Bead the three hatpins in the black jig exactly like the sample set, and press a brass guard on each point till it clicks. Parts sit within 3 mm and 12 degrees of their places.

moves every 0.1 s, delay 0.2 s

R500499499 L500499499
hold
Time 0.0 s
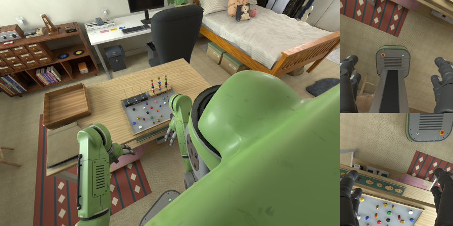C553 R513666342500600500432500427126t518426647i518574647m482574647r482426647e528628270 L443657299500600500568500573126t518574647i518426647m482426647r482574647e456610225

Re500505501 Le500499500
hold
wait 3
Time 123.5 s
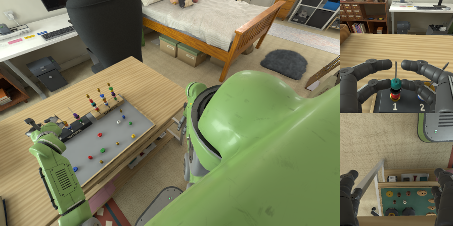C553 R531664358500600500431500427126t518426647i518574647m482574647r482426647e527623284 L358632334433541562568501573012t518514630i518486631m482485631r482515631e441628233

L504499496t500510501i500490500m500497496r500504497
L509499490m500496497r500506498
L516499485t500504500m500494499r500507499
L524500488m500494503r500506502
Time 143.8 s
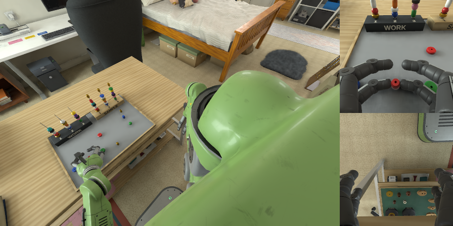C553 R531664358500600500431500427126t518426647i518574647m482574647r482426647e527623285 L404656309442550564574501567013t518516630i518487630m482485630r482513630e462636195

hold
L501499499
L501496499
L500490500m500504498
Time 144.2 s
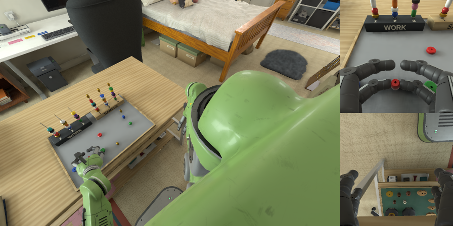C553 R531664358500600500431500427126t518426647i518574647m482574647r482426647e527623284 L404656309442550564574501567006t518513630i518491629m482485630r482512630e462636195

L498477500
L495465501500499500500
L487457504
L480454507500498500500
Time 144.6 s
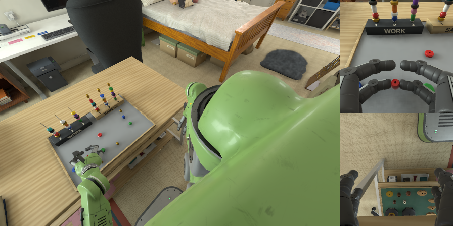C553 R531664358500600500431500427126t518426647i518574647m482574647r482426647e527623284 L404651309442550564574501567006t518513629i518491629m482485630r482512630e462636196

L473456510500497500500
L468461512
L464465515500498500500
L461468517500497500500
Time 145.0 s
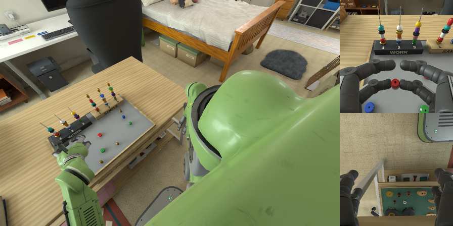C553 R531664358500600500431500427126t518426647i518574647m482574647r482426647e527623285 L395632312440550562572501569006t518513629i518491629m482485630r482512630e458633208

L459473518500497500500
L458478520
L462485521501498500500
L467491520
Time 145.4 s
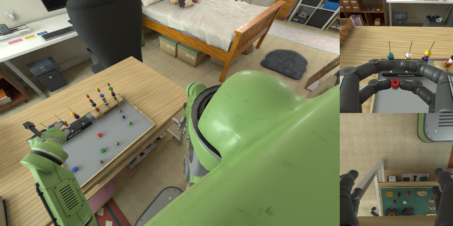C553 R531664358500600500431500427126t518426647i518574647m482574647r482426647e527623284 L376617321438551560570501572006t518513629i518491629m482485630r482512630e445625229

L477496515
L487499509500500501500
L495501503
hold
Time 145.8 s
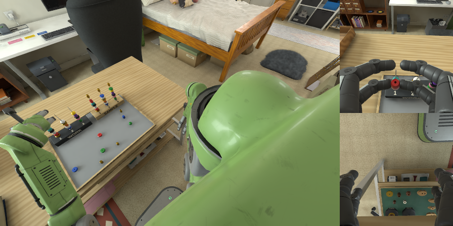C553 R531664358500600500431500427126t518426647i518574647m482574647r482426647e527623284 L364614328437551559569500573006t518513629i518491629m482485630r482512630e439622236

L501500499
hold
hold
hold
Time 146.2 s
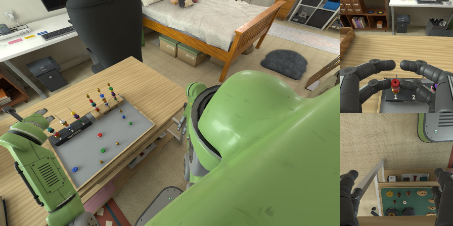C553 R531664358500600500431500427126t518426647i518574647m482574647r482426647e527623284 L363614330437550559569501573006t518513629i518491629m482485630r482512630e438621237

L500500499
L501501499
hold
hold
hold
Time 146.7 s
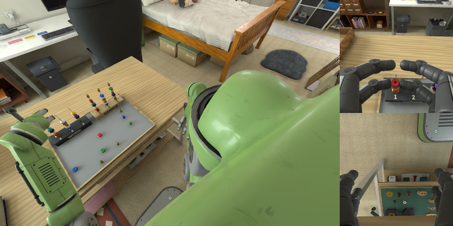C553 R531664358500600500431500427126t518426647i518574647m482574647r482426647e527623284 L363614330437550559569501573006t518513629i518491629m482485630r482512630e438621237

L495499503
L491500508
L490500509
L492500508
L495501505
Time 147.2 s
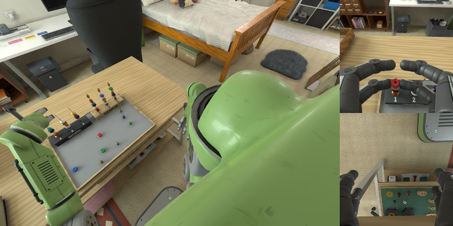C553 R531664358500600500431500427126t518426647i518574647m482574647r482426647e527623284 L361614332437550559569501573006t518513629i518491629m482485630r482512630e437620239

L498502501
L499502499
L500502499
L500503499
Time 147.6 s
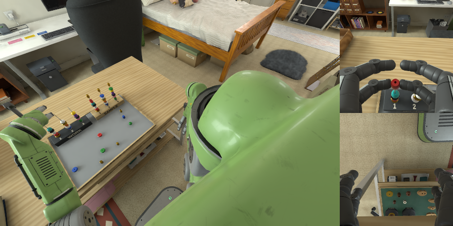C553 R531664358500600500431500427126t518426647i518574647m482574647r482426647e527623284 L358615335437550559569501573006t518513629i518491629m482485630r482512630e435619240

L501504499
L501509498
L500514498
L500519499
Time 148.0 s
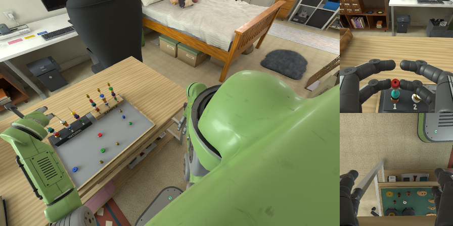C553 R531664358500600500431500427126t518426647i518574647m482574647r482426647e527623284 L358617335437550559569501573006t518513629i518491629m482485630r482512630e436620240

L500521499
L501517499
L501511498
hold
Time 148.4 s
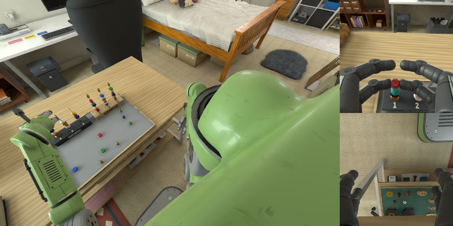C553 R531664358500600500431500427126t518426647i518574647m482574647r482426647e527623284 L358625335437550559569501573006t518513629i518491629m482485630r482512630e437623238

L500501499
hold
hold
hold
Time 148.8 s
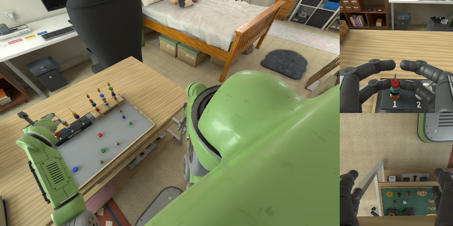C553 R531664358500600500431500427126t518426647i518574647m482574647r482426647e527623284 L358628335437550559569501573006t518513629i518491629m482485630r482512630e437624237

hold
L500498498
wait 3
L502499497t500501500i500499501m500503499r500498499
L506499494t500506501i500492502m500497500r500504500
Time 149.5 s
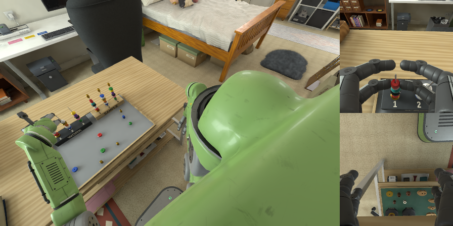C553 R531664358500600500431500427126t518426647i518574647m482574647r482426647e527623284 L358628334437550559569501573006t518513629i518491629m482485630r482512630e437624237

L514500486500497500500t500511501i500486502m500491500r500511500
L522500477500494501500t500512502i500485501m500489500r500513500
L525503472501489501500
L525507470501484502500m500495500
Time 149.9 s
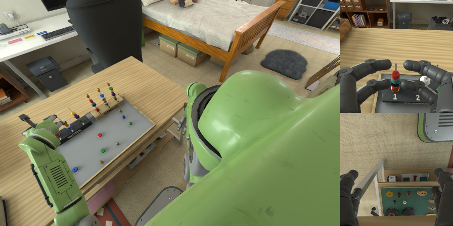C553 R531664358500600500431500427126t518426647i518574647m482574647r482426647e527623284 L362628330435550557567501575022t518520630i518482630m482481630r482518630e440625235

L522509471501481502500t500501500
L520510473501481502500t500500499
L518511475500481502500
L517511475500481503500
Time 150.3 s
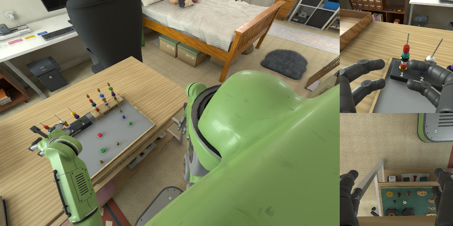C553 R531664358500600500431500427126t518426647i518574647m482574647r482426647e527623284 L372631318422548541547501588036t518526631i518474630m482474630r482526630e449630227

L518511475501480503500
L518512475501480502500
L518515475500481502500
L518518475500481502500
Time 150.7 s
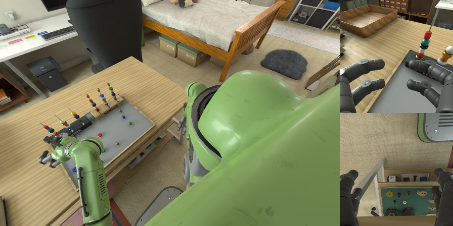C553 R531664358500600500431500427126t518426647i518574647m482574647r482426647e527623284 L380636306412544518521501598036t518526631i518474630m482474630r482526630e454631224

L517520475501482502500
L515521477500485502500
L510519484500490501500
L505514492500495500500
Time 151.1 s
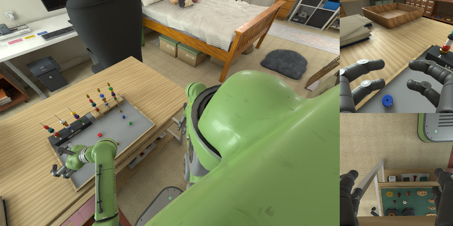C553 R531664358500600500431500427126t518426647i518574647m482574647r482426647e527623284 L387644295409542495495500600036t518526631i518474630m482474630r482526630e456632223

L502507497
L501502498
hold
hold
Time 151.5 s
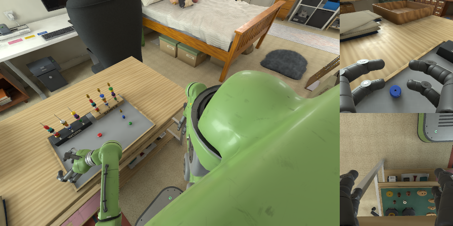C553 R531664358500600500431500427126t518426647i518574647m482574647r482426647e527623284 L389649292409541489488500599036t518526631i518474630m482474630r482526630e457633223

L500508499t500497500i500503500m500503500r500498500
L501516499t500491500i500508500m500508500r500492500
L501516498t500494500i500506500m500506500r500494500
L501512498t500499499i500503499m500503499r500497499
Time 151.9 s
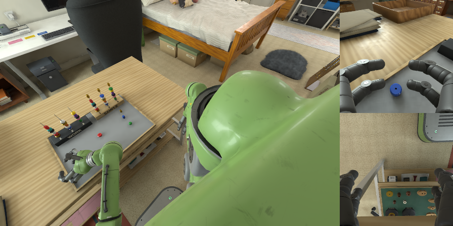C553 R531664358500600500431500427126t518426647i518574647m482574647r482426647e527623284 L389653292409541489488501599030t518523631i518477630m482477631r482524630e457634223

L500507499t500502500i500502500m500502500r500499500
Lt500499500i500505500m500505500r500496500
Lt500497501i500504501m500504501r500496501
Lt500495500i500504500m500505500
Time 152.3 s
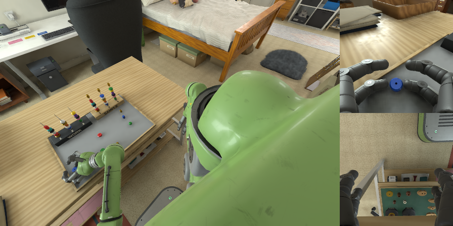C553 R531664358500600500431500427126t518426647i518574647m482574647r482426647e527623284 L389656292409541489488501599024t518521630i518481630m482480630r482520630e457634222

Lt500496500m500501500r500501500
Lt500499500i500501500r500499500
Lt500500499i500503498m500505498r500496498
Li500504498m500506498r500495498
Lt500499499i500504498r500494498
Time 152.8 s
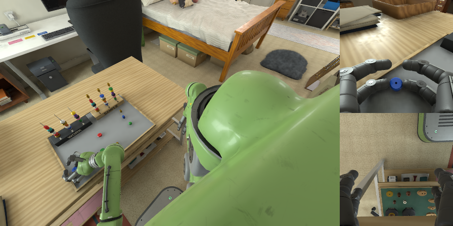C553 R531664358500600500431500427126t518426647i518574647m482574647r482426647e527623284 L389656292410541489488501599015t518516631i518485630m482482631r482518631e457634223

L500499498
L500496499m500506498
L500487500i500501500
L500477500500502500500
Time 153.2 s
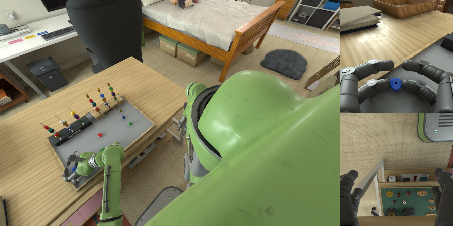C553 R531664358500600500431500427126t518426647i518574647m482574647r482426647e527623284 L389656292410541489488501599010t518516630i518489628m482483631r482517630e457634222

L499467505500507500500
L497460512501512500500
L496460517500516501500
L495464521500517501500
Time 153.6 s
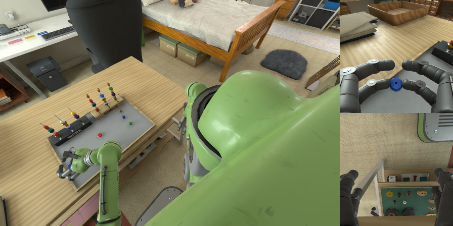C553 R531664358500600500431500427126t518426647i518574647m482574647r482426647e527623284 L389645294409541496496501600010t518515630i518490628m482483631r482517630e457633222

Re500499500 L494469524500517500500e497500504
L494473525501517500500
L493476527501518500500
L492477528501518501500
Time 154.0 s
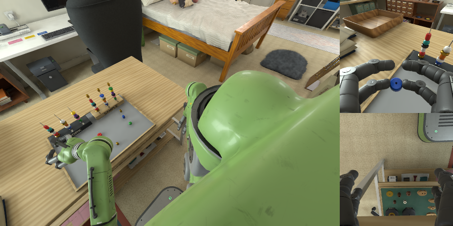C553 R531664358500600500431500427126t518426647i518574647m482574647r482426647e527622284 L387629305411541519521501598010t518515630i518490628m482483631r482517630e456631222

L492479528500517501500
L491481530500517500500
L488483533501518499500
L485485535501518500500
